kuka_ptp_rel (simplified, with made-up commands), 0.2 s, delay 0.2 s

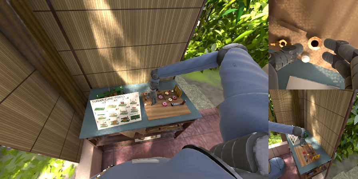R joints 92 48 -123 107 -60 -8 -49, 674 -327 69, 0 -1 -100, -96 -28 0, 39, tips 0 -32 176, 15 30 178, -15 30 178. Torso joints 871. Base. Head -13 46. Camera 136 -26 868, 68 -15 -72, -22 -98 0

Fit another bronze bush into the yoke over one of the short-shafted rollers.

PTP_REL {A1 -0.96, A2 -0.26, A3 -0.07, A4 -0.64, A5 0.69, A6 -0.48, A7 -0.38}
GRIP(39.8)
